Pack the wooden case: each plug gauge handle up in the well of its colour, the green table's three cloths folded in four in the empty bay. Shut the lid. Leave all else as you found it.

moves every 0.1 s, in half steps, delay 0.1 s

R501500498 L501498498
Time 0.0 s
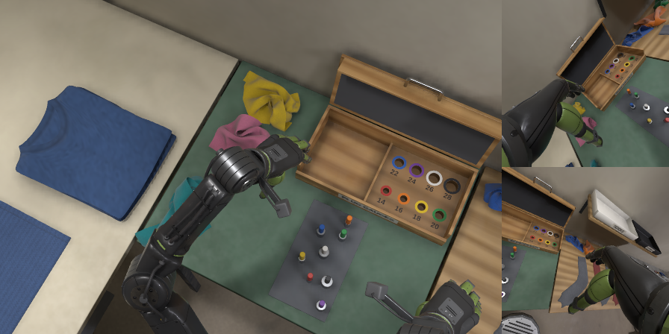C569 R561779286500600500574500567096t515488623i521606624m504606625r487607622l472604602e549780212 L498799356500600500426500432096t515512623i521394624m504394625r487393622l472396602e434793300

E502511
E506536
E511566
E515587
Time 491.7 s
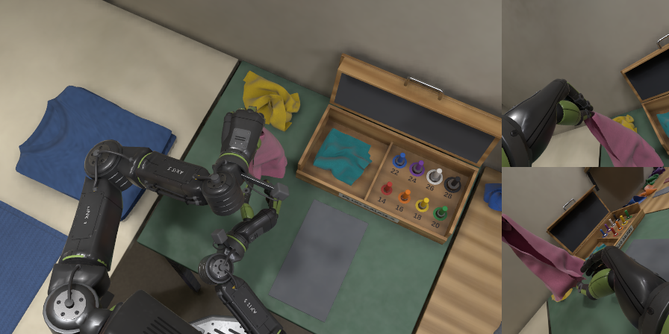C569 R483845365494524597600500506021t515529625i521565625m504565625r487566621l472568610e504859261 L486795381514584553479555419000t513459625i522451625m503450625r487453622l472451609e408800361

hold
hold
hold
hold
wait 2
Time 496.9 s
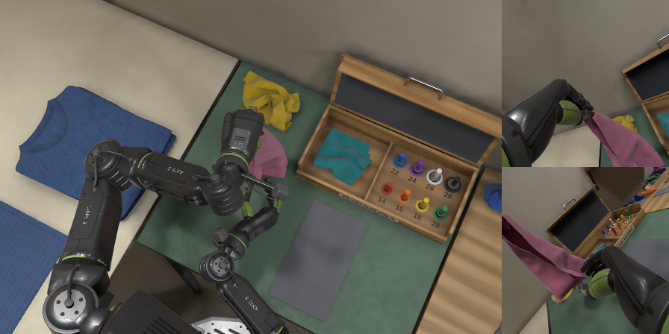C569 R484846366494524597600500506021t515529625i521565625m504565625r487566621l472568610e506858263 L486795381514584553479555419000t513459625i522451625m503450626r487453622l472451609e408800361

R505500504
R503498501
hold
hold
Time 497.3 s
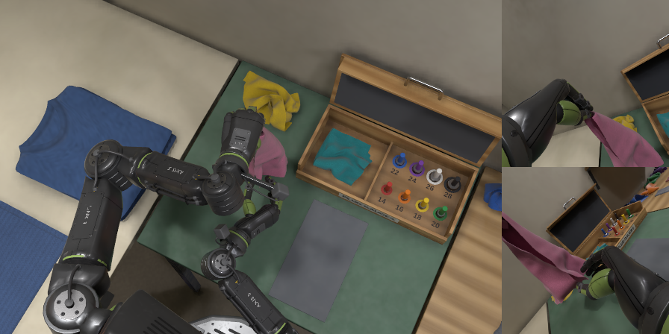C569 R484846368494524597600500506021t515529625i521565625m504565625r487566621l472568610e508858264 L486795381514584553479555419000t513459625i522451625m503450626r487453622l472451609e408800361

hold
hold
hold
hold
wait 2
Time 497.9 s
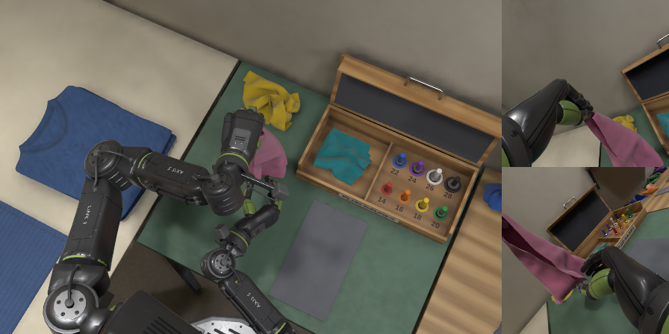C569 R484846368494524597600500506021t515529625i521565625m504565625r487566621l472568610e508858264 L486795381514584553479555419000t513459625i522451625m503450626r487453622l472451609e408800361

Rt500506500i500496501m500496501r500495500l500494500
hold
Rt500506500i500495500m500495500r500495500l500494500
Rt500506500i500493500m500494500r500495500l501494500
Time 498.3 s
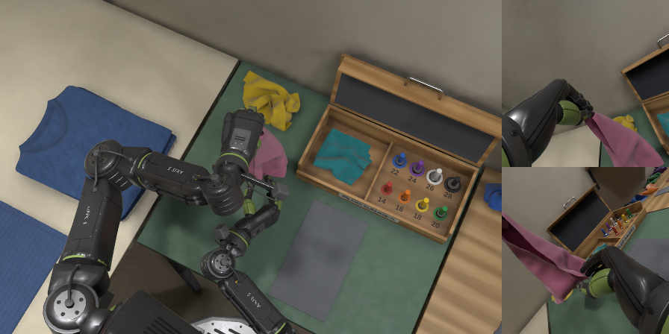C569 R484846368494524597600500506015t515533625i521562626m504562626r487562622l472563610e508858264 L486795381514584553479555419000t513459625i522451625m503450626r487453622l472451609e408800361

Rt500505500i500493500m500494500r500495500l500494500
Rt500505500i500494500m500495500r500495500l500494500
Rt500506499i500492499m500494499r500495500l500494500
Rt500506500i500493499m500494500r500495500l500494500
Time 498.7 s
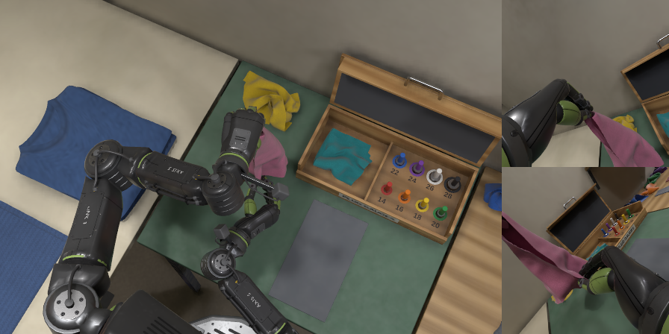C569 R484846368494524597600500506002t515539625i521555626m504556626r487556622l472556610e508858264 L486795381514584553479555419000t513459625i522451625m503450626r487453622l472451609e408800361

Rt500506500i500493499m500495500r500495500l501494499
Rt500507499i500493498m500495500r500495500
Rt501511496i499491497m500497498r500495500
Rt502525489i498484494m501493496
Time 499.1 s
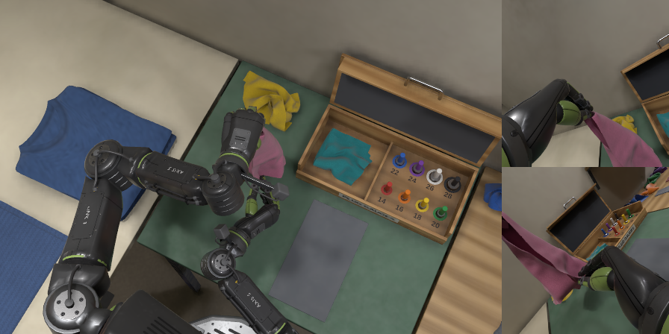C569 R484846368494524597600500506000t515540626i522553626m504551626r487550622l473549609e508858264 L486795381514584553479555419000t513459625i522451625m503450626r487453622l472451609e408800361

Rt505537481i497478490m501490494
Rt506540478i497476488m501490494
Rt506538479
Ri497477489
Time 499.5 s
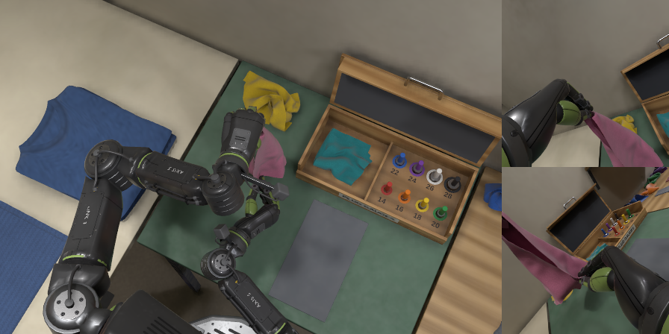C569 R484846368494524597600500506000t513543625i522551626m504550625r487547622l473549609e508858264 L486795381514584553479555419000t513459625i522451625m503450626r487453622l472451609e408800361

hold
hold
hold
hold
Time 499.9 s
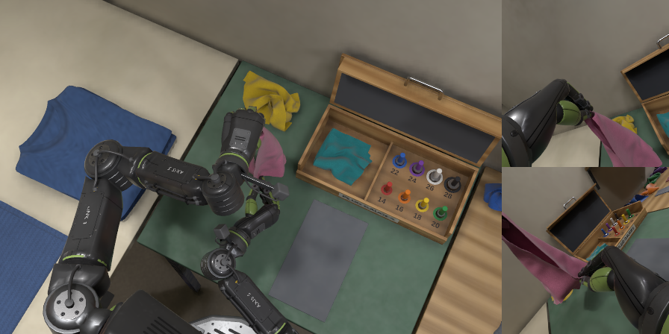C569 R484846368494524597600500506000t513543624i521551626m504550625r487547622l473549609e508858264 L486795381514584553479555419000t513459625i522451625m503450626r487453622l472451609e408800361

hold
hold
hold
hold
hold
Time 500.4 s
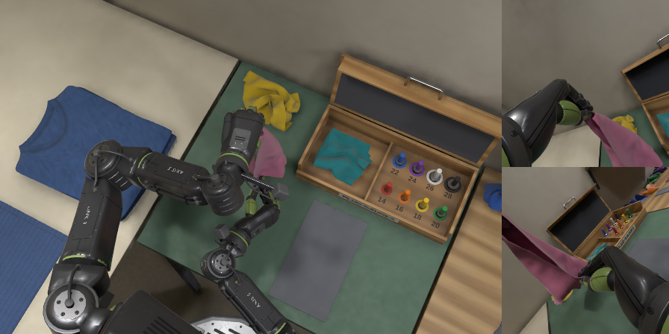C569 R484846368494524597600500506000t513543624i521551626m504550625r487547622l473549609e508858264 L486795381514584553479555419000t513459625i522451625m503450626r487453622l472451609e408800361

hold
hold
hold
hold
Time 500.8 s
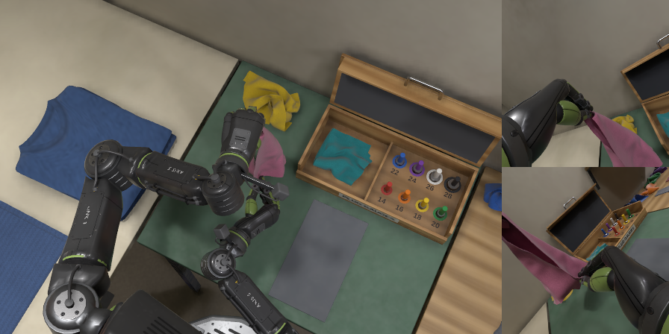C569 R484846368494524597600500506000t513543624i521551626m504550625r487547622l473549609e508858264 L486795381514584553479555419000t513459625i522451625m503450626r487453622l472451609e408800361

hold
hold
hold
hold
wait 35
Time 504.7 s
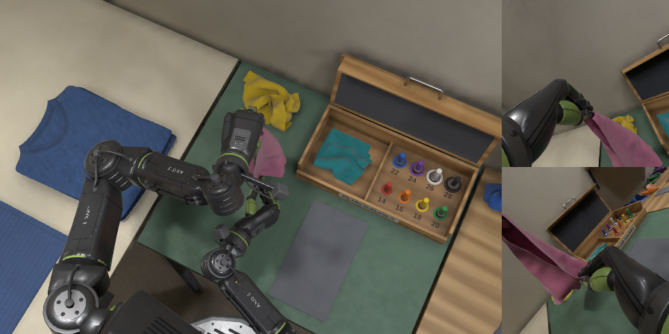C569 R484846368494524597600500506000t513543624i521551626m504550625r487547622l473549609e508858264 L486795381514584553479555419000t513459625i522451625m503450626r487453622l472451609e408800361

hold
hold
hold
hold
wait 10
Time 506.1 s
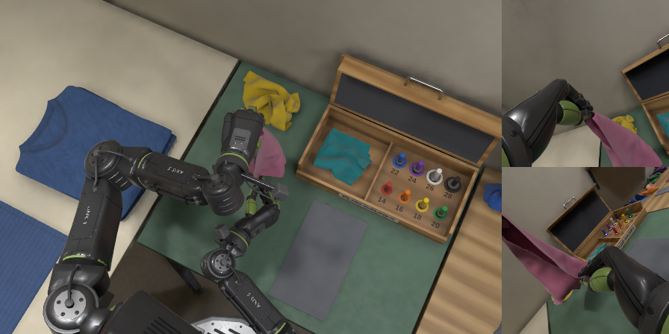C569 R484846368494524597600500506000t513543624i521551626m504550625r487547622l473549609e508858264 L486795381514584553479555419000t513459625i522451625m503450626r487453622l472451609e408800361

hold
hold
hold
hold
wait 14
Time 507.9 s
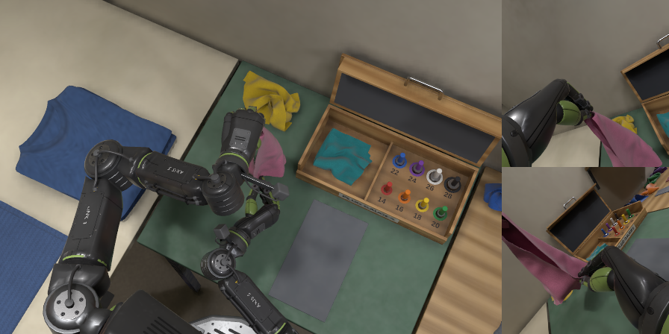C569 R484846368494524597600500506000t513543624i521551626m504550625r487547622l473549609e508858264 L486795381514584553479555419000t513459625i522451625m503450626r487453622l472451609e408800361

hold
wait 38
R503496498497498499500 L496498498
R507492495496494498500 L493500497499502498500
R512488492494490499500 L489502498497504499500
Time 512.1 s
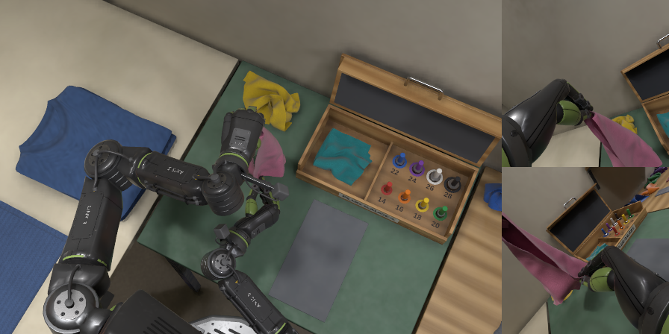C569 R484846368493525597600500507000t513543624i521551626m504550625r487547622l473549609e508858264 L485795381514584553479555419000t512459625i522451625m503449626r487453622l472451609e408800361

R515486490492488498500 L486502497496504498500
R517484489491484497500 L482502498497506495500
R518482490491482497500 L478506500497506495500
R519480489489480495500 L478506500495506496500
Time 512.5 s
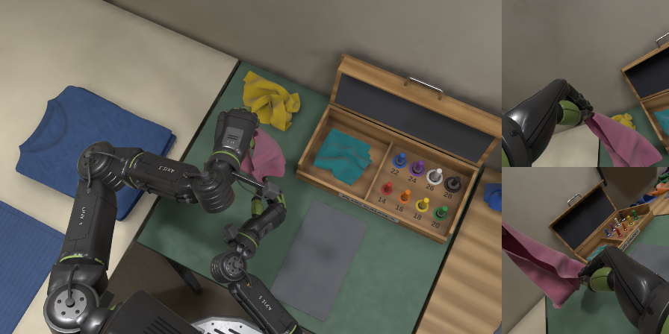C569 R486844366487530595599499514000t513543624i521551626m504550625r487547622l473549609e514858263 L483796381517585550478553418000t512459625i522451625m503449626r487453622l472451609e403802361

R519480489489480495500 L478504500495506496500
R519480489489480495500e549484501 L477506499495508496500
R518480490489482495500e550480502 L477506499495506496500
R517480489490482492500 L479506497495506496500
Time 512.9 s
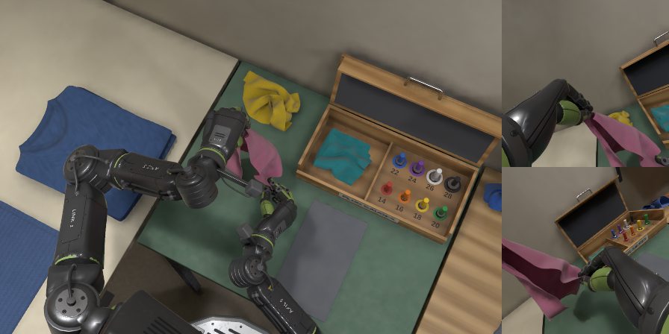C569 R490840364472539588595498531000t513543624i521551626m504550625r487547622l473549609e524855261 L478798382522586546474550417000t512459625i522451625m503449626r487453622l472451609e395805360

R517480489490482490500 L479506497495506496500
R517480489490482490500 L479506497495506496500
R514478488490482490500t507536480 L478506496495506496500
R512478489490484490500 L478506496493506497500
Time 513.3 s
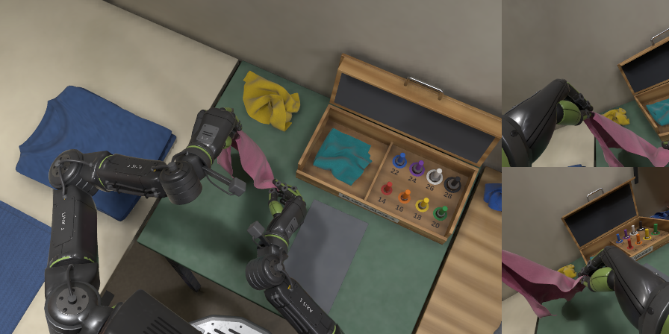C569 R493837362464547580590494544000t513543624i521551626m504550625r487547622l473549609e533851262 L473800382527587541472548417000t512459625i522451625m503449626r487453622l472451609e387806359

R511478488490484490500 L479506495493506497500
R509478489492482488500 L479506495495506496500
R508476490492482488500 L480506492495506496500
R507476488490482490500 L480508489495506496500
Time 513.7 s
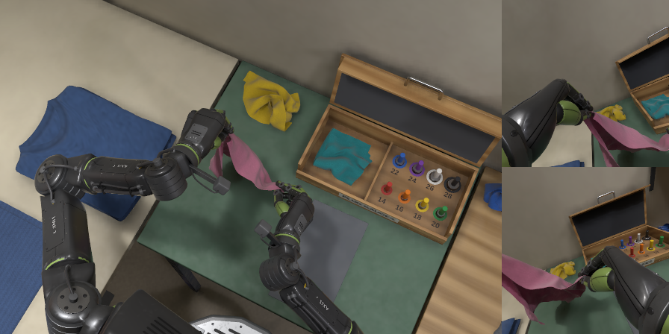C569 R496833360458556572583491556000t513544624i521551626m504551625r487547622l473549609e541846263 L468802381530588535469544416000t512459625i522451625m503449626r487453622l472451609e379808356

R505476489490482490500 L482508491496506498500
R505476489491484487500 L482508491494506499500
R502474489491484487500e531464517 L480506489493506497500
R499474488494484487500 L482508488493504497500e467496487
